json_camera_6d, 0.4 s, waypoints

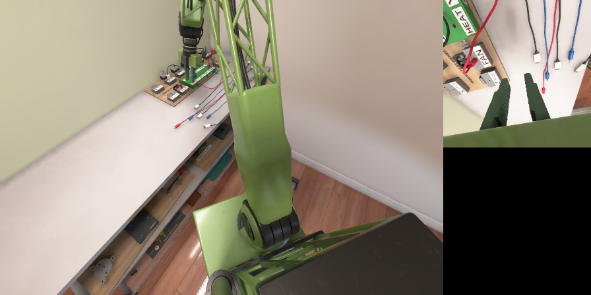R -168 -350 857, -14 71 69, 81 48 -33, 26. Base. Head -20 55. Camera 632, 0 -57 -82
{"arm": {"position": [-0.168, -0.350, 0.857], "rotation": [0.570, -0.516, 0.639, 0.810, 0.485, -0.330], "gripper": 0.026}, "base": [0.000, 0.000, 0.000], "head": [-0.343, 0.967]}

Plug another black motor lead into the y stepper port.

{"arm": {"position": [-0.127, -0.318, 0.862], "rotation": [0.511, -0.277, 0.814, 0.804, 0.488, -0.339], "gripper": 0.026}, "base": [0.000, 0.000, 0.000], "head": [-0.341, 0.967]}
